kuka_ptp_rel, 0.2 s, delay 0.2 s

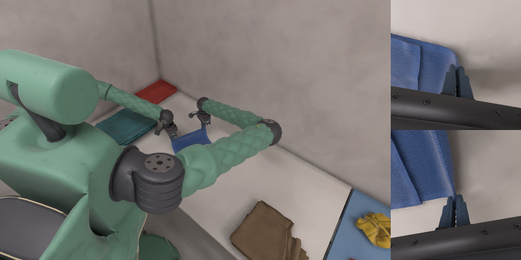R joints 71 37 -97 87 74 -73 -78, 812 -183 73, -2 -2 -100, 74 68 -3, 4. L joints 77 27 -111 105 67 -62 -142, 656 -19 73, 5 -10 -99, 74 68 -2, 4. Torso joints 862. Base. Camera -163 -420 1124, 65 20 -73, 29 -96 0

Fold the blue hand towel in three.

R: PTP_REL {A1 0.14, A2 3.35, A3 0.19, A4 4.08, A5 -1.12, A6 2.86, A7 0.93}
R: GRIP(0.0)
L: PTP_REL {A1 1.07, A2 -1.92, A3 -0.58, A4 2.00, A5 -2.49, A6 -3.63, A7 4.27}
L: GRIP(0.0)
